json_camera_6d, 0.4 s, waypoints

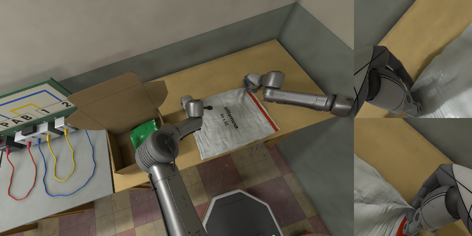R 433 -182 988, 12 40 91, -36 -84 42, 0, tips 19 45 123, 19 62 124, 7 47 80, -11 43 71. L 67 -55 980, -3 44 90, 26 87 -42, 0, tips 19 -45 122, 19 -66 123, 7 -47 80, -11 -43 72. Base. Camera 1693, -12 -41 -90
{"right": {"position": [0.433, -0.182, 0.988], "rotation": [-0.927, 0.373, -0.043, -0.355, -0.835, 0.419], "gripper": 0.000, "thumb": [0.019, 0.045, 0.123], "index": [0.019, 0.062, 0.124], "middle": [0.007, 0.047, 0.080], "ring": [-0.011, 0.043, 0.071]}, "left": {"position": [0.067, -0.055, 0.980], "rotation": [0.965, -0.219, 0.142, 0.259, 0.871, -0.417], "gripper": 0.000, "thumb": [0.019, -0.045, 0.122], "index": [0.019, -0.066, 0.123], "middle": [0.007, -0.047, 0.080], "ring": [-0.011, -0.043, 0.072]}, "base": [0.000, 0.000, 0.000]}

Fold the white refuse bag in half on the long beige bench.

{"right": {"position": [0.434, -0.180, 0.991], "rotation": [-0.927, 0.373, -0.042, -0.354, -0.833, 0.424], "gripper": 0.000, "thumb": [0.022, 0.075, 0.105], "index": [0.025, 0.035, 0.105], "middle": [0.007, 0.047, 0.077], "ring": [-0.011, 0.043, 0.069]}, "left": {"position": [0.069, -0.052, 0.984], "rotation": [0.966, -0.216, 0.142, 0.256, 0.869, -0.424], "gripper": 0.000, "thumb": [0.019, -0.050, 0.123], "index": [0.019, -0.060, 0.124], "middle": [0.006, -0.047, 0.080], "ring": [-0.011, -0.043, 0.072]}, "base": [0.000, 0.000, 0.000]}
